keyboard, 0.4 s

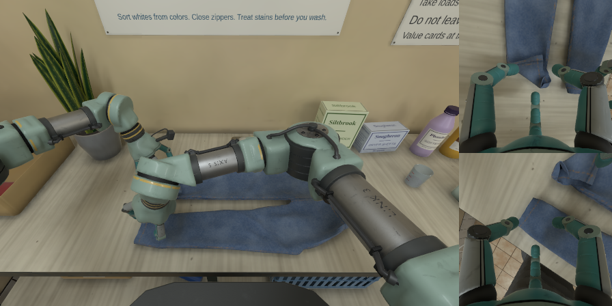R -203 496 292, -33 92 22, 94 33 4, 63, tips 0 -39 146, 34 20 146, -34 20 146. L -210 496 450, 35 93 -8, 57 -27 -78, 62, tips 0 39 146, 34 -20 146, -34 -20 146. Base. Head 0 42. Camera 1449, 0 67 74, 100 0 0

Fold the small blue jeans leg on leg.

R> d20 r23 s7 k2 l2 x1 L> a6 r23 w13 i2 q2 j3 x1
